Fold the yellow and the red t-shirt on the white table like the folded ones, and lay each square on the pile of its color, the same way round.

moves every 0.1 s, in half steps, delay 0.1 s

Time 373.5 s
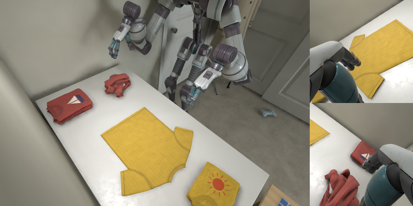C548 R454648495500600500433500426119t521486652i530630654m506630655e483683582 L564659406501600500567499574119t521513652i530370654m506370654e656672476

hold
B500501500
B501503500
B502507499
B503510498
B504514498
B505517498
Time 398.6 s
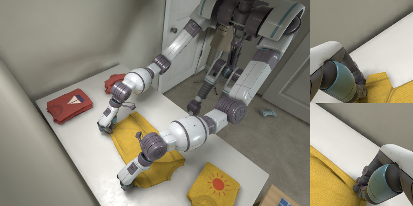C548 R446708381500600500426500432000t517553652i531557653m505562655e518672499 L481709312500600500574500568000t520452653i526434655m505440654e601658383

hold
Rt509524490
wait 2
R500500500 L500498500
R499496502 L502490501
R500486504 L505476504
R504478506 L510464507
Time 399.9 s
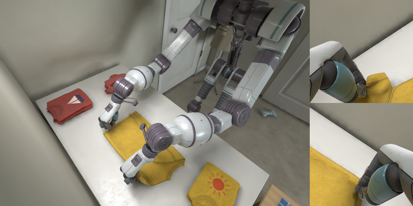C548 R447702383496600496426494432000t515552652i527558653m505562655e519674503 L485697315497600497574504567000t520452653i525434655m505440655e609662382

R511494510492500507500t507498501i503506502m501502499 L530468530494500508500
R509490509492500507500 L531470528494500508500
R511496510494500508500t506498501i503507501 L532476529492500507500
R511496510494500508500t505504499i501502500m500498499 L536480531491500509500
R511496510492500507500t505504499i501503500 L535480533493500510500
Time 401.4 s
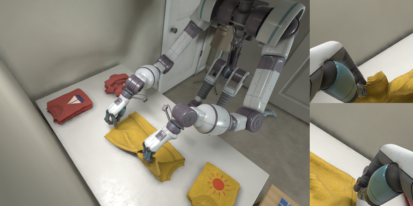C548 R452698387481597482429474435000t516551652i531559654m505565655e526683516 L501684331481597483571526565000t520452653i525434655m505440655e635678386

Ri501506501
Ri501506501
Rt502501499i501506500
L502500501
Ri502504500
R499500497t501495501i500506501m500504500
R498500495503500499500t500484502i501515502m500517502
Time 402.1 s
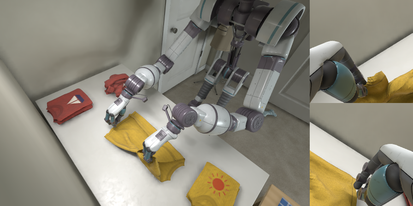C548 R452698387481597482429474435000t518551651i533565654m505564654e526683516 L501684331481597483571526565000t520452653i525434655m505440655e635678386

R496500489504500495500t500477501i500519501m500520501
R497500483505500494500t501481500i500520500m501513499
R496502480505500494500i498511499m500510499
R495504479506500492500t501497500i498505499
R495504479508500493500m500504500
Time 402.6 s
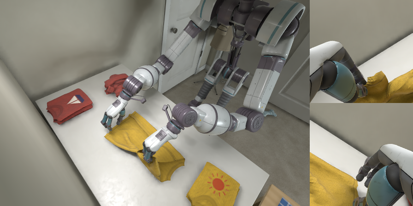C548 R452698385484598485428479434036t519528653i533587655m506583654e524680511 L501684331481597483571526565000t520452653i525434655m505440655e635678386

R493504479508500493500t501500501i499500500
R494506481508500493500
R494506481506500492500t502501500i499499500
R495510482506500492500t501501500
R495514482506500492500
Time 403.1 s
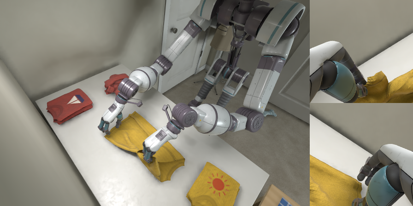C548 R450700379492599493427490433041t521527653i531589655m506588654e521676502 L501684331481597483571526565000t520452653i525434655m505440655e635678386

R495520484508500493500
R495524487507500495500
R498526495504500495500e489490495
R498524499e487494509
R497516501e491498509
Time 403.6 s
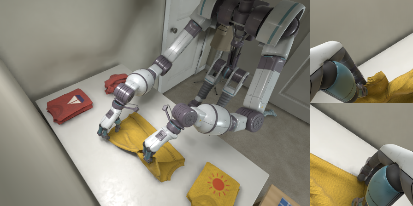C548 R450706376499600499426498432040t521528653i530588655m506588654e519672496 L502684331481597483571526565000t520452653i525434655m505440655e635678386

R500512500e500500504
hold
hold
hold
hold
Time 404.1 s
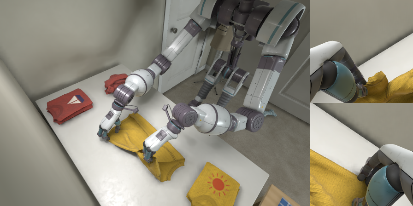C548 R449708376499600499426498432040t521528653i530588655m506588654e518671497 L502684331481597483571526565000t520452653i525434655m505440655e635678386

Rt501500500
hold
R502506501t501503500i500496500m500497500
R504506502t500505500i500495500m500495500 L498500499
R504506502i500495500
R504506502t500504500i500495500m500495500
R503506504t501504500i500495500m500495500
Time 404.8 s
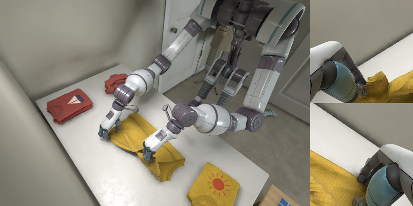C548 R450708376499600499426499432034t521530653i530584655m506585654e518671497 L501684331481597483571526565000t520452653i525434655m505440655e635678386

R503506504t501504500i500495500m500495500
R503506504t501504500i500495500m500495500
R504506502t500504500i500495500m500495500
R504506502t500504500i500495500m500495500
R504506502t500505500i500494500m500495500
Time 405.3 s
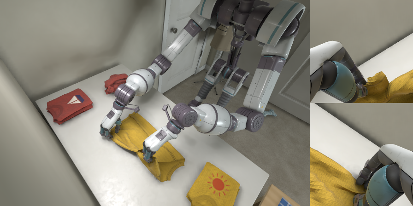C548 R451708377499600499426499432021t521535653i530576655m506576654e519672498 L501684331481597483571526565000t520452653i525434655m505440655e635678386

R503506504t501505500i500494500m500495500
R503506504t501505500i500494500m500495500
Rt501505500i500494500m500495500
Rt500505500i500493500m500495500
Rt500506500i500493499m500495500
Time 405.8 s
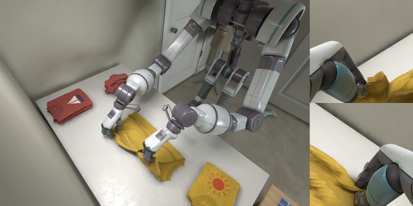C548 R451708377499600499426498432007t521541653i530568655m506569655e519673499 L501684331481597483571526565000t520452653i525434655m505440655e635678386

Rt500506500m500495500
Rt500502500m500494500
Rt501512496i499491497m500496498
Rt502523492i499484494m500494496
Rt503530489i498480492m501492495
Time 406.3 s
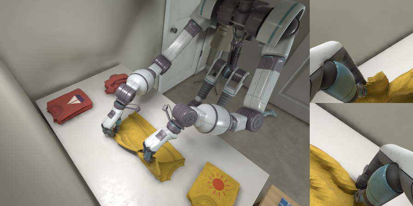C548 R451708377499600499426498432000t521543654i530563655m506562655e519673499 L502684331481597483571526565000t520452653i525434655m505440655e635678386

hold
Rt503529489
hold
Ri494484493
hold
hold
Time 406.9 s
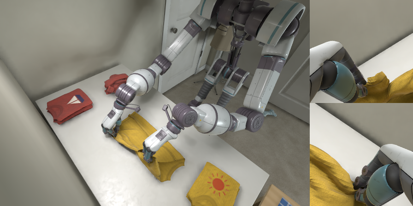C548 R451708377499600499426498432000t521545654i536559654m507559653e519673499 L502684331481597483571526565000t520452654i525434655m505440655e635678386

Ri492487494
hold
Ri495484493
hold
hold
hold
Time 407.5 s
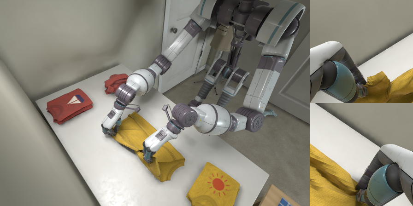C548 R451708377499600499426498432000t517545653i526562654m506560653e519673499 L501684331481597483571526565000t520452654i525434655m505440655e635678386

hold
R500500504499500502500
R498494508496500505500i502481492
R498484513492500507500
R499478515491500509500
R501478516491500509500i497483492
R504482515491500509500
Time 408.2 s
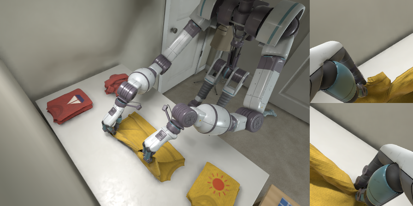C548 R451705379494600494427492433000t519545654i533560654m506561653e520675504 L501684331481597483571526565000t520452654i525434655m505440655e635678386

R504486515491500509500
R503488517493500510500
R507490517492500512500
R508490515490500511500
R509498513492500507500
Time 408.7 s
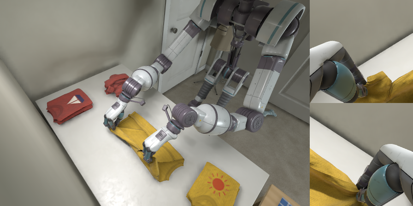C548 R452701383485598486428479434000t517546653i527562655m506561653e522679512 L501684331481597483571526565000t520452654i525434655m505440655e635678386

R505500509496500505500
R503502504
hold
hold
hold
R502500501499500502500 L505502504497500501500
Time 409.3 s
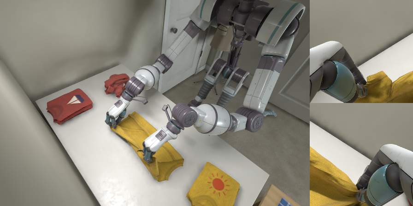C548 R453700385481597482429474435000t517546653i527562655m506561653e524681516 L501684331481597483571526565000t520452654i525434655m505440655e635678386

R504500502 L509502509496500503500
R506502505496500505500 L517506515495500506500
R508500506492500507500 L523508522491500509500
R512504508491500509500 L529514528491500509500e549526522
R512502508491500509500 L531514528490500511500e551526523
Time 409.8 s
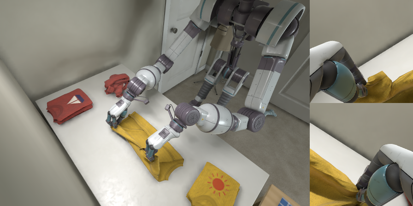C548 R454700386478595479430470436000t517546653i527562655m506561653e526683519 L504685334477595479570531564000t520452654i525434655m505440655e640681389

R512504508493500510500 L529518528490498511500e550528529
R512504508493500510500 L527524527490500511500
R512504508491500509500 L525524526490500511500
R512504508490500511500 L526530524491500509500
R512508508490500511500 L525532526491500509500
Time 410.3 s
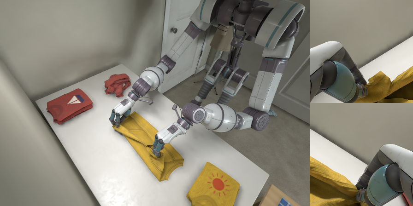C548 R456701388470591472433459438000t517546653i527562654m506561653e532688524 L512690341468590470566544561000t520452654i525434655m505440655e654688397

R512508508491500509500 L525534521491500509500
R512510508491500509500 L523536520494500508500
R512510508491500509500 L522534520494498508500
R512512508493500510500 L518534518492498507500
R510512507494500508500 L517532515493500505500
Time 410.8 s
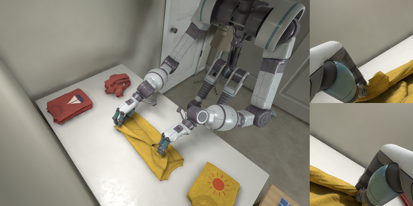C548 R459702390462585465437448442000t517545653i527562654m506561653e540692529 L518698347461585464562553557000t520452654i525434655m505440655e664694408

R506510505495500506500 L513524511496500505500
R505506503496500505500 L506514505
R502504501 L502508501
hold
hold
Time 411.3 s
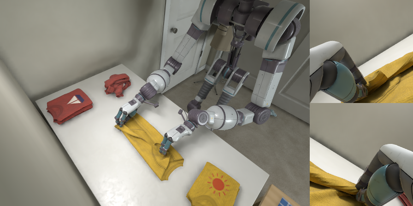C548 R461704391458582461440443445000t517545653i527562654m506561653e545695531 L520704350458582461560557555000t520452654i525434655m505440655e668697414

hold
hold
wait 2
R497500496
R494500495 L498500499
R491502491e487494496 L495500496
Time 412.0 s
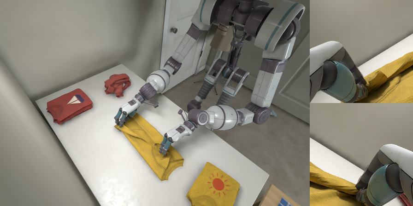C548 R460704390458582461440443445000t517545653i527562654m506561653e545694531 L520704349458582461560557555000t520452654i525434655m505440655e668697414

R488502488e486492493 L495500496
R486502487e490494488 L495500496
R488502488e493496488 L495502496
R491502491e494498490 L497502496
R492498494e495498491 L496500498
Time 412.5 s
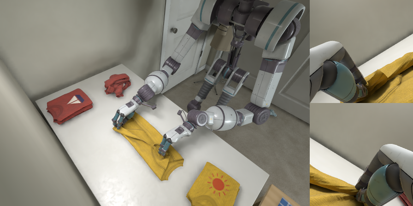C548 R457705387458582461440443445000t517545653i527562654m506561653e542693528 L519704348458582461560557556000t520452654i525434655m505440655e667696414

R495500497
hold
hold
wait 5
R500498500501500498500 Li503521492m501508495
R500498500504500497500t506520493i502489496m500499499 L500500500501500498500t503481492i503514494m501502497
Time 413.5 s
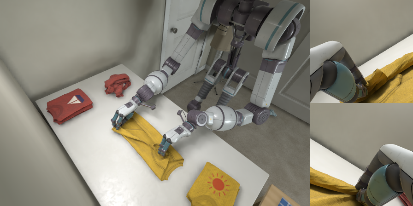C548 R456705387458582461440443445000t517545653i527562654m506561653e541693527 L519704348458582461560557556000t520453654i525434655m505440655e667697413

R500496500504500497500t505502498i502507501m499512501 L498498499504500497500t502499498i504497499m500488501e500492482
R501496498502500496500t504488500i502520500m500519501 L499498497504500495500t501514500i503484500m501479501e499492479
R501496498502500496500t504485500i500520501m500515500 L501498498504500495500t500517500i502482499m500482500
R500498500504500495500t502485501i500517500m500513500 L500500500t500516501i502484500m500487500
R500494500t500494500i500507499 L498498499502500496500t500506500i501494500m500494500
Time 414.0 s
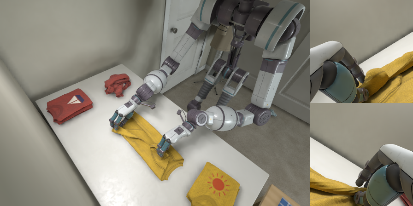C548 R457704387460584463438446443020t521537653i530578655m506578654e539692527 L519704348460584463562554557020t521463653i529422655m506422655e666695410

R500494500504500497500t500499500i500502499 L500498500503500495500
R500500500504500495500 L502500501504500495500
R502498501504500495500 L502500501504500495500
R504500506506500492500 L505500504507500495500
R506498510509500491500 L507498508509500491500
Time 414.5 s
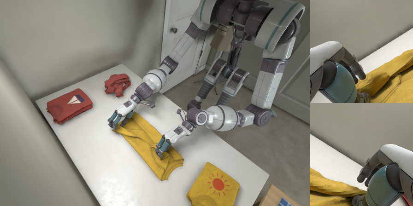C548 R457704387463587466436450441033t522531653i530584654m506585654e537690526 L519704348464587466564550559033t521469653i530416655m506416655e665694408

R513498515511500487500 L512498512511502487500
R518500518513500486500 L514498516512502486500
R521500521514500485500 L520500519513500486500
R525500526514500485500 L522500520514500485500
R532500534514500485500 L524498523514500485500
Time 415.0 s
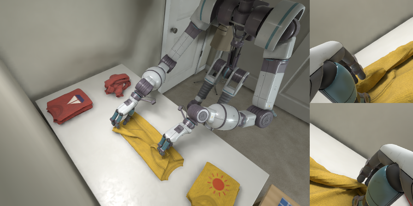C548 R461704391473593475431464437033t522532653i530584654m506585654e533688527 L523704352473593475569537563033t521469653i530416655m506416655e665693404

R537500538514500485500 L527496527514500485500
R539500539514500485500e492496521 L531498528514500485500
R540498537512500486500 L530496526513500486500
R535490533510500489500 L531490524510500489500e508494488
R532484529508500493500 L530484521507500490500
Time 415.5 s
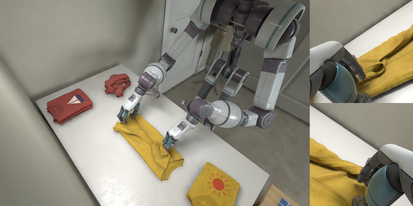C548 R471704402486598487428481434033t522532653i530584654m506585654e532688532 L531703359486598487572520566033t521469653i530416655m506416655e666692402

R530470526505500494500 L529470519506500492500
R528458525505500494500 L530460517505500494500
R523452522505500494500 L527454513504500495500
R516456517505500494500 L524458510504500495500
R511468510504500495500 L517468506504500495500
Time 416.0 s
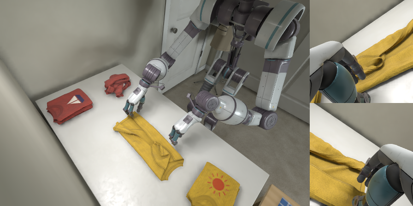C548 R479696409491599491427487433033t522532653i530584654m506585654e531688535 L539696364491599491573512567033t521469653i530416655m506416655e668690399

R506478505 L510480503
hold
hold
L500500500
hold
R501498498t500498500i500502500m500502500
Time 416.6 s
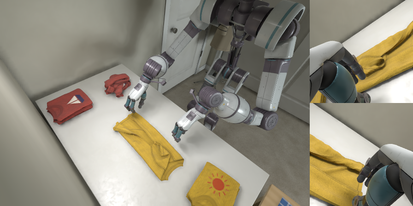C548 R481690411493600494427491433033t522532653i530584654m506585654e529687534 L542690366493600494573509567033t521469653i530416655m506416655e667689398

R503500490501500498500t500494500i500506500m500505500
R505500480t500491500i500508500m500508500
R511502463504500497500t500493500
R517502448504500495500
R517500437505500494500
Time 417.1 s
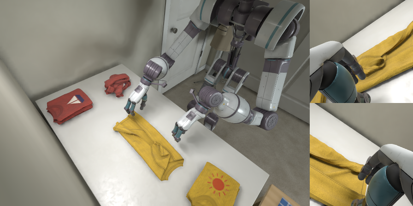C548 R483690405495600495427493432049t521523653i530592654m506593654e529686529 L542690366493600494573509567033t521469653i530416655m506416655e667689398

R519502434507500495500i500501500
R517502433504500495500
R517504435504500495500e497484434
R513506437505500494500
R513506437505500494500e483472445
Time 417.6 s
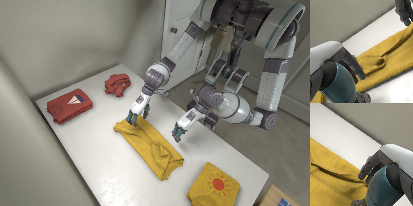C548 R488691388501600501426501432050t521523653i530593654m506593654e529684510 L542690366493600494573509567033t521469653i530416655m506416655e667689398

R513512437505500494500e464460456
R510516438505500494500e456452458
R509530440506500492500e468458457
R509542446506500492500e475464461
R502546470504500493500e485480481 L500500500
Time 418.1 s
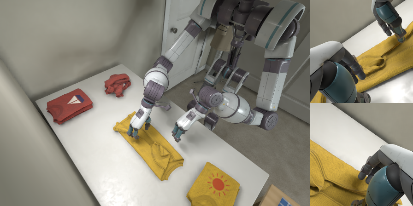C548 R492697371508599508427511433050t521523653i530593654m506593654e521673496 L542690366493600494573509567033t521469653i530416655m506416655e667689398

R494542495502500496500
R490532511499500497500
R492520516
R492508512
R494504508
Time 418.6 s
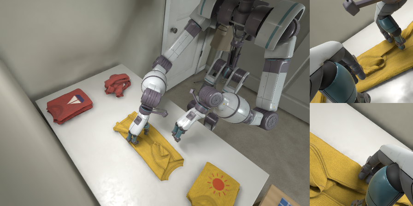C548 R490705371510599509427514433050t521523653i530593654m506593654e519672495 L542690366493600494573509567033t521469653i530416655m506416655e667689398

R489500513
R485500522e505510513
R479500530e504512520
R474502534
R469500536
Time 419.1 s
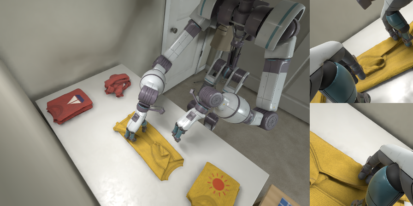C548 R487705375511599509427514433050t521523653i530593654m506593654e520673499 L542690366493600494573509567033t521469653i530416655m506416655e667689398

R469500536
R470500539
R470500539
R468500538
R468500538
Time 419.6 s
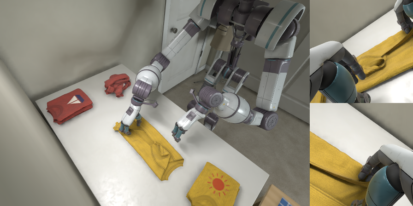C548 R478705386510599509427514433050t521523653i530593654m506593654e517674508 L542690366493600494573509567033t521469653i530416655m506416655e667689398

R467500540
R465500539
R465500539
R465500539
R468500538e483492534
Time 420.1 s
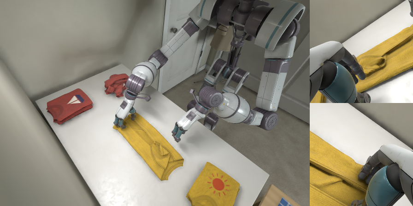C548 R469705397510599509427514433050t521523653i530593654m506593654e514673517 L542690366493600494573509567033t521469653i530416655m506416655e667689398

R470500539
R471500537
R473500536
R479494534
R484486532
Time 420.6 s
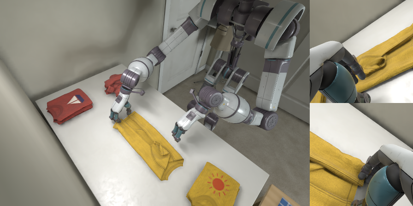C548 R461705407510599509427514433050t521523653i530593654m506593654e510672526 L542690366493600494573509567033t521469653i530416655m506416655e667689398

R489478526
R494478522
R495484515
R498490508
R498496504
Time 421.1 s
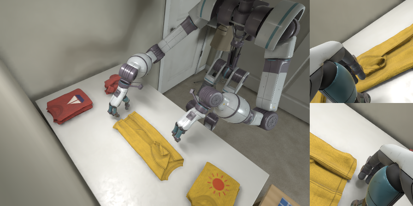C548 R459701413510599509427514433050t521523653i530593654m506593654e509671531 L542690366493600494573509567033t521469653i530416655m506416655e667689398

hold
R500500500
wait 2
B501503497
B502509491
B504515485
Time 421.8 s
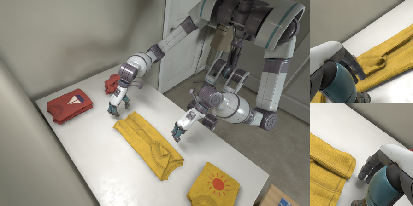C548 R458700414511599509427514433050t521523653i530593654m506593654e509670532 L541690366493600494574509567033t521469653i530416655m506416655e667689397

B506520480
B508524475
B509528470
B510532467
B510534465
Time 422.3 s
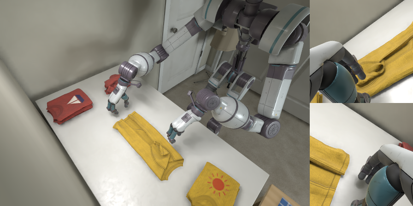C548 R457700417511599508422514439050t521523653i530593654m506593654e516670531 L536690363493600494579509561033t521469653i530416655m506416655e663689384

B511535463
B511536463
B511535464
B510533466
B509530468
